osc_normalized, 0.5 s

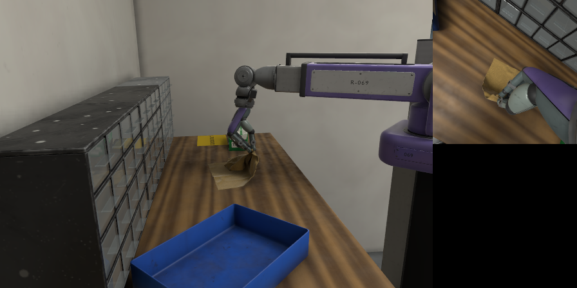R 259 -472 104, -25 46 -85, 62 -60 -50, 0, tips 16 40 123, 21 53 121, 5 50 124, -12 47 120, -28 50 106. Camera 1093 163 423, -70 -66 -28, -68 73 -3

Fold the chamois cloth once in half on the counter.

[0.072, 0.098, -0.008, 0.012, -0.008, 0.037, 1.00, 0.000, 0.000, 0.000, 0.000, 0.000, 0.000, 0.000, 0.000, 0.000, 0.000, 0.000, 0.000, 0.000, 0.000, 0.000]
